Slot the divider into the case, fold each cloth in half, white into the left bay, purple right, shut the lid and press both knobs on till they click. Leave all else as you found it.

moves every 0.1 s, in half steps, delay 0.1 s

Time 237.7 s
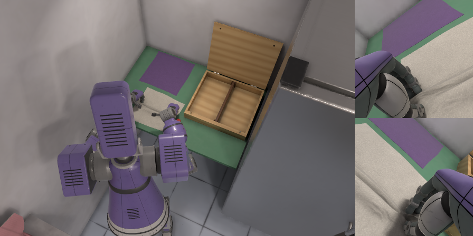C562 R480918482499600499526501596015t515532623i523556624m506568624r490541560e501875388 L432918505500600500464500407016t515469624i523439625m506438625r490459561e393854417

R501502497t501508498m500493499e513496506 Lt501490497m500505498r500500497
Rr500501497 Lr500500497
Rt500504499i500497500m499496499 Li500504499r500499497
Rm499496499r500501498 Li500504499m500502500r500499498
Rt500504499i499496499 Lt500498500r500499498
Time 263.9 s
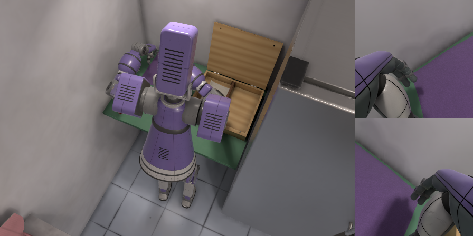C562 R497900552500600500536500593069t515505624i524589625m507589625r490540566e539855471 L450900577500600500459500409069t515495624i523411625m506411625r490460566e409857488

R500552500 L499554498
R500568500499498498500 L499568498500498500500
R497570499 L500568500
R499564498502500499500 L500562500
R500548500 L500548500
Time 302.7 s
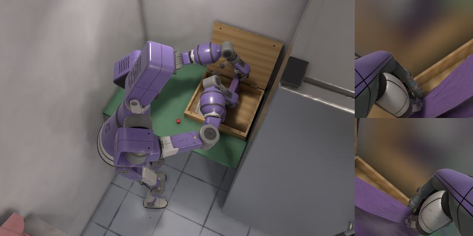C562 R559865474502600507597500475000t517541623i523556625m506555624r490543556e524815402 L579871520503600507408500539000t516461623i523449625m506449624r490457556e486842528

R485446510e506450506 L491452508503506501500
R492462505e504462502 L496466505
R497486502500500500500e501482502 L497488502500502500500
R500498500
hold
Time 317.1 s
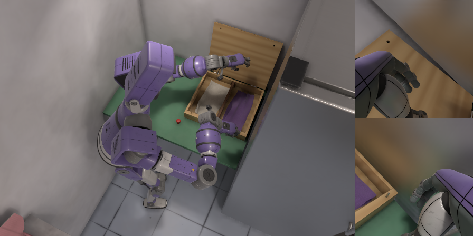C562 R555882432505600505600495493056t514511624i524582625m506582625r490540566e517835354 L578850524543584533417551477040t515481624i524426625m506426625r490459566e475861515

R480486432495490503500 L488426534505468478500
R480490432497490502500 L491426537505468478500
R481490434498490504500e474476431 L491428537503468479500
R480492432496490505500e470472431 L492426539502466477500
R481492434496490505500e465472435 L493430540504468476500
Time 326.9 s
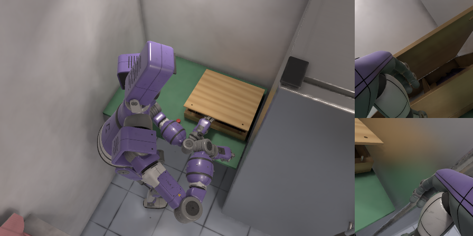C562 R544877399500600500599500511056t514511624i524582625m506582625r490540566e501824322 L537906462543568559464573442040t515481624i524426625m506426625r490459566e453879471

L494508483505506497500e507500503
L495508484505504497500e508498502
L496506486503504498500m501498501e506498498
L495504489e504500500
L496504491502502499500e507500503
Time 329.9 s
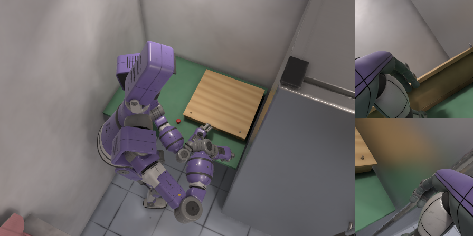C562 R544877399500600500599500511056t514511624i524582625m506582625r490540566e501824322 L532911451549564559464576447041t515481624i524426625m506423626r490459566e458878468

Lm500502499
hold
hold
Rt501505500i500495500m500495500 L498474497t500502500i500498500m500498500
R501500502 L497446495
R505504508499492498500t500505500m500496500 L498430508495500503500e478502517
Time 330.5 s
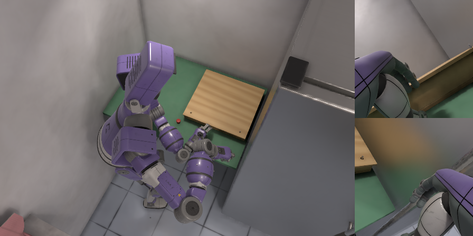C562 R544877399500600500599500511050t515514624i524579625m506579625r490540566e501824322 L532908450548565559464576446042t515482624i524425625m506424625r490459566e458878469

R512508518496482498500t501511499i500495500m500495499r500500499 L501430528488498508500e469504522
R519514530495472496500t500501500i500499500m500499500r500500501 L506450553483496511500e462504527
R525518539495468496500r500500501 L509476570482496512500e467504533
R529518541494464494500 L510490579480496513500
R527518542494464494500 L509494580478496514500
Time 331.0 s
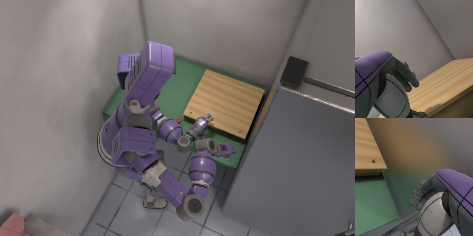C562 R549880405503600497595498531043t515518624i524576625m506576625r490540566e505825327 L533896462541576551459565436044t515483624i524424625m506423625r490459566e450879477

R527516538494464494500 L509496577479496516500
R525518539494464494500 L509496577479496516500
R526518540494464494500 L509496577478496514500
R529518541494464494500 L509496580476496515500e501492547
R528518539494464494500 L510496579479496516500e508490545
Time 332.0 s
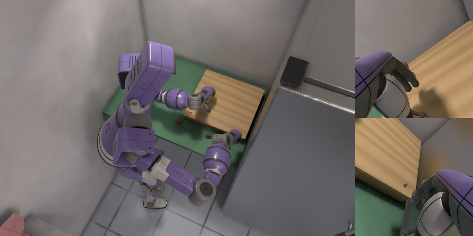C562 R564890426518598491555498583044t515517624i524576625m506576625r490540566e517823343 L537895501514598517452522415044t515483624i524424625m506423625r490459566e451875498

R524516534495468496500e523484540 L509498573479496516500
R521516532495472496500e519488537 L508498564482496512500
R516512525497476495500 L506498551487498509500
R512508518498482497500 L505498537490498506500
R508504509499490498500 L502498522
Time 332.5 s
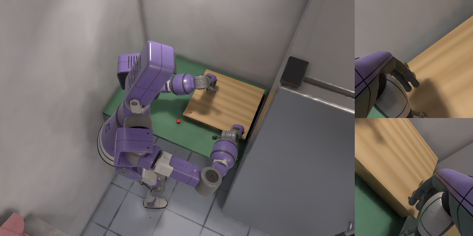C562 R570894434524597492532500595044t515517624i524576625m506576625r490540566e522820352 L539894517502600501452502412044t515483624i524424625m506423625r490459566e456872505

hold
R500500500 L500500500500500500500
hold
hold
B498498505
B496495513
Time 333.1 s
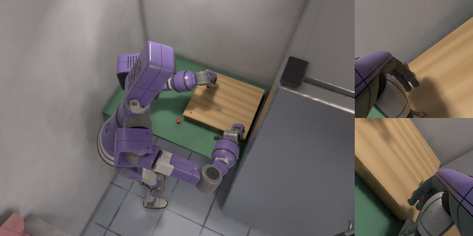C562 R570894435524597492529500596044t515517624i524576625m506576625r490540566e523820353 L539894519501600499453500412044t515483624i524424625m506423625r490459566e456872505

B492491524
B489487534
B486483544
B484479552
B481476560
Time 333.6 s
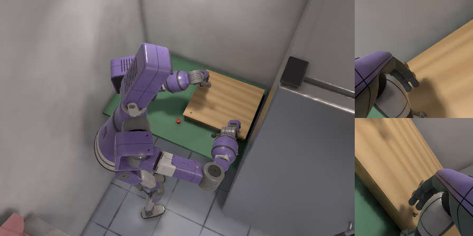C562 R565894442525597495520500598044t515517624i524576625m506576625r490540566e525820356 L526894522501600499461500408044t515483624i524424625m506423625r490459566e445872501

B479474567
B478471573
B477470576
B475468581
B475467583
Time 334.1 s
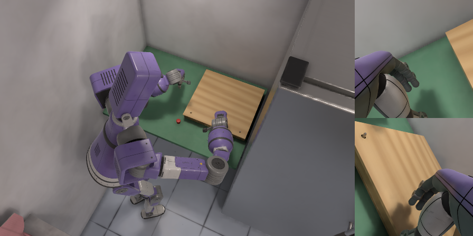C562 R546894458525597502492500600044t515517624i524576625m506576625r490540566e532820365 L486894525501600500488500401044t515483624i524424625m506423625r490459566e411872479

B475467583
B475466585
B475467583
B476468578
B476469577
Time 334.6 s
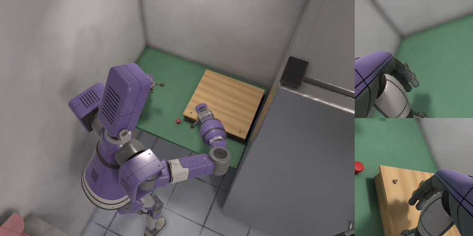C562 R523894467524597508466500594044t515517624i524576625m506576625r490540566e534820374 L448894516501600500515500401044t515483624i524424625m506423625r490459566e390872456

R500500500 B478472572
B480475565
B482477558
B485481549
B487484541
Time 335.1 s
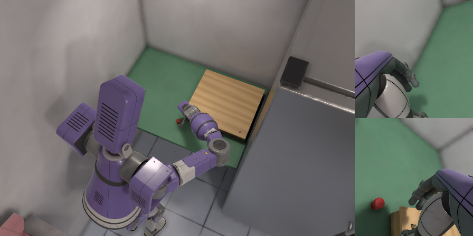C562 R499894471521597515442500581044t515517624i524576625m506576625r490540566e535820384 L414894498501600501541500409044t515483624i524424625m506423625r490459566e373872422

B490488532
B493492522
B496496511
hold
hold
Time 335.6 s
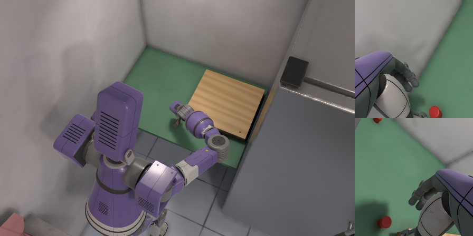C562 R491894471519597516435500576044t515517624i524576625m506576625r490540566e535820387 L404894490501600501549500413044t515483624i524424625m506423625r490459566e371872413

hold
hold
hold
R496500505500496500500 L496500500
R492502510502494499500 L494500502
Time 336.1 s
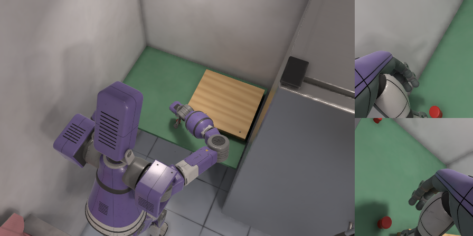C562 R491894471519597516435500576044t515517624i524576625m506576625r490540566e535820387 L404894490501600501549500413044t515483624i524424625m506423625r490459566e371872413

hold
L498500501
hold
hold
R500522500 L500522500
R500546500 L500546500
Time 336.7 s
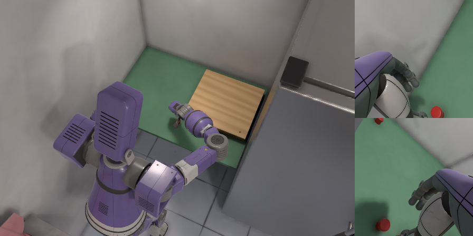C562 R490896472519596518433500574044t515517624i524576625m506576625r490540566e533821388 L403895491501600501549500413044t515483624i524424625m506423625r490459566e370872413

R497564499 L502564499
R498566501 L501566502
R500566500500498500500 L500566500500498500500
R500558500 L500558500
R501548502500500500500 L500546500501500502500
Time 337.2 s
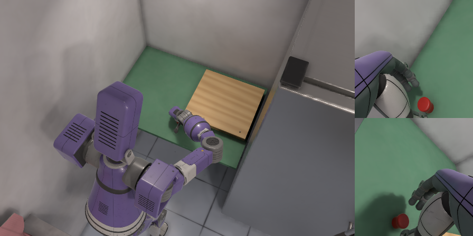C562 R490912472519597517433500574044t515517624i524576625m506576625r490540566e528830389 L403912491501600500550500413044t515483624i524424625m506423625r490459566e371874408

R500536500 L500534500
R500518500 L502520499500500500500
R500508500
L500500500
R500500500
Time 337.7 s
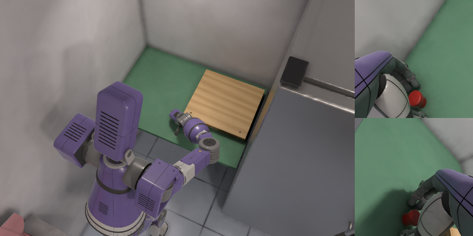C562 R490917473519597517433500574044t515517624i524576625m506576625r490540566e526833390 L403917491500600500550500413044t515483624i524424625m506423625r490459566e372874407

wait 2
Rt500505500i500495500m500495500 Lt500495500i500504500m500505500
hold
Rt500505500i500495500m500495500 Lt500495500m500504500
Rt500504500i500495500m500495500 Lt500496500i500504500m500504500
Rt500504500i500495500m500495500 Lt500496500m500504500
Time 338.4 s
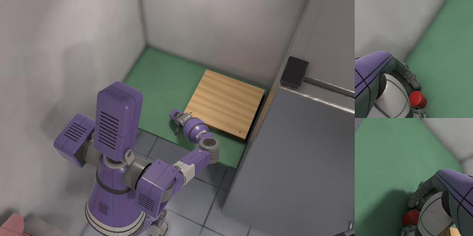C562 R490917473519597517433500574033t515522624i523570625m506570625r490540566e526833390 L403917491500600500550500413034t515478624i524428625m506428625r490459566e372874407

Rt500504500i500495500m500495500 Lt500496500i500504500m500504500
Rt500504500i500495500m500495500 Lt500496500i500503500m500504500
Rt500504500i500495500m500495500 Lt500496500i500503500m500504500
Rt500504500i500495500m500495500 Lt500496500i500503500m500504500
Rt500499500i500495500m500500499 Lt500496500i500503500m500504500
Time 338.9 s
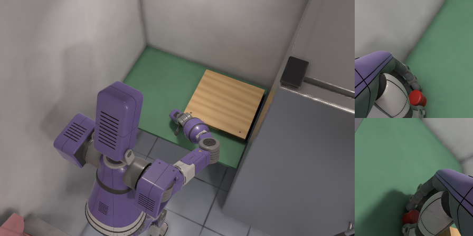C562 R490917473519597517433500574021t515527624i524563626m506564626r490540566e526833390 L403917491500600500550500413024t515472624i524433625m506434625r490459566e372874407

Ri500495500 Lt500501500i500501500m500505500
Ri500494500 Lt500499500i500499500m501500500
Rt500503499i500499499 Lt500492498i500502500m500502499r500500499
Rt500509498i499498498m500497499r500500498 Lt501485496i499505499m500504498r500500497
Rt500510498i499498498m500496499r500500497 Lt500492498i499503499m500503498
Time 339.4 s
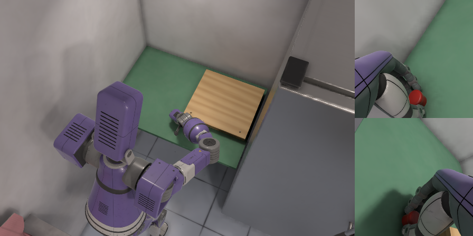C562 R490917473519597517433500574018t515527624i524557625m506564625r490540566e526833390 L403917491500600500550500413019t515470624i524434625m506437625r490459566e372874407

Ri499496499r500500497 Lt501493498i499505499m500504498r500500497
Rt501509498i499495499m500495499r500500497 Lt501492497m500505498r500500497
Rt501511497i499494498m500494498r500500497 Lt501490497i499506498r500500497
Rr500500497 Lr500500497
Rt501512497m499493497r500500497 Lr500499497
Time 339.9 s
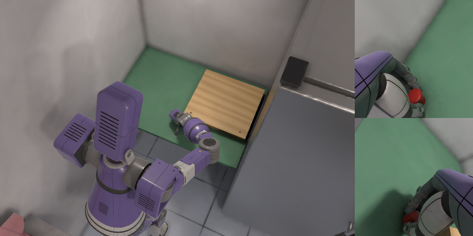C562 R490917473519597517433500574015t515529624i523556625m507563625r490540561e526833390 L403917491500600500550500413017t515468624i523435625m506438625r490459560e372874407

Rr500501497 Li500505499
R500486500t501513497r500501497 L500486500r500499498e493496507
R500462500 L500462500
R500436500i499494498r500501498e524460496 L500438500t501490497m499505498r500499498
R500420500t501513496e528450496 L502420499
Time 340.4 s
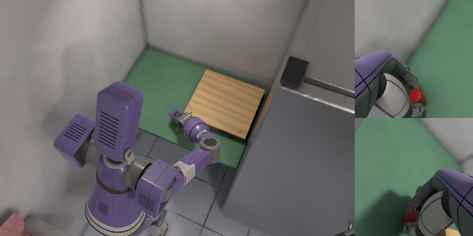C562 R490912473519597517433500574015t515530624i523556625m506563625r490541557e529829389 L403912491500600500549500413017t515468624i524435625m506438625r490458557e370874408

R506418517500506500500t501515496m500492497r500502499e518454503 L516418495500506500500
R516434544498516501500e497468518 L539432487500514500500t501488497i499507498m500505498
R524452570500526500500i499493498e475480535 L562452479500522500500t502487497i499508498m500506498
R530476583500532500500e457494544 L577476476498526501500t502486496
R532488587500532500500t501516495e445502547 L579492475498526501500i498509498m500507498
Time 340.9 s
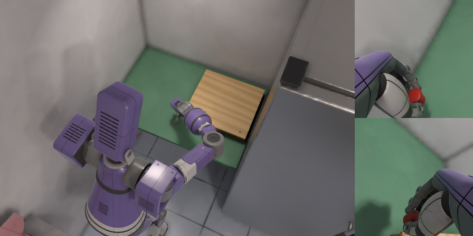C562 R493896480521597515441500580014t515530624i524556625m506563625r490543556e529822393 L410896488500600501542501409016t515467624i524435625m506438624r490457556e372873412

R529496574500528500500m500491497e443506544 L569496477499522498500t502489497i498508498m500506498
R521498562502522499500e446506537 L556496480499520498500t501491497i498507498m500504498
R517498549502518499500 L543498486499516498500t501491498i499507498
R512500533502512499500 L528500492500510500500
L514500496m500504499
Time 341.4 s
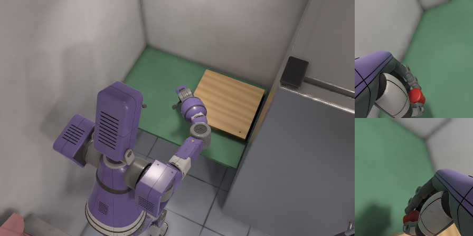C562 R500894498523597510461500592014t515530624i524556625m506562625r490543556e515823404 L427894482500600500523500403016t515468624i524435625m506439624r490457556e378874414

L503500498
hold
hold
B501501497
B502502488
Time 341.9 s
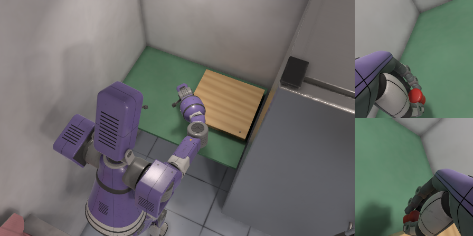C562 R501894500524597510463500593014t515530624i524556625m506562625r490543556e513823405 L428894482500600500522500402016t515468624i524436625m506439625r490457556e379874414

B505505476
B507507463
B510509451
B512511441
B513512432
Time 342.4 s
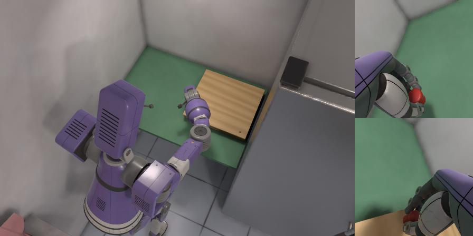C562 R516894495525597507474500597014t515530624i524556625m506562625r490543556e518823398 L442894486500600500510500400016t515468624i524436625m506439625r490457556e386874426

B514513426
B515514422
B516515421
B516514421
B515514424
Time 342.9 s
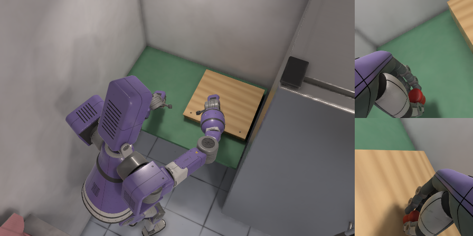C562 R549894476526597500502500600014t515530624i524556625m506562625r490543556e524823382 L475894488500600500482500402016t515468624i524436625m506439625r490457556e405874446

B514513428
B513512434
R500500500 B512510443
B509508453
Rm499490495 B507506465
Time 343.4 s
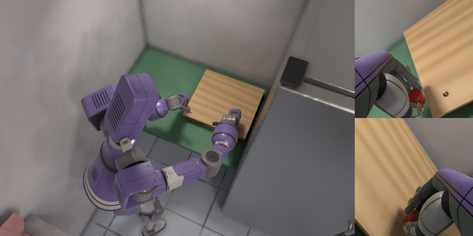C562 R572894454525597494525500597014t515530624i524556625m506562625r490543556e526823369 L503894482500600500459500409016t515468624i524436625m506439625r490457556e424874458

B504504477
L499498498499500498500
hold
hold
L500500500
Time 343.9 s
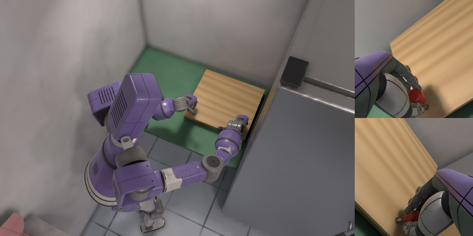C562 R576894448525597492531500595014t515530624i524555625m506562624r490543556e525823366 L509894480501600499454500411016t515468624i524436625m506439625r490457556e427874459

hold
hold
hold
hold
R500502500 L500502500
R499506503 L499506498
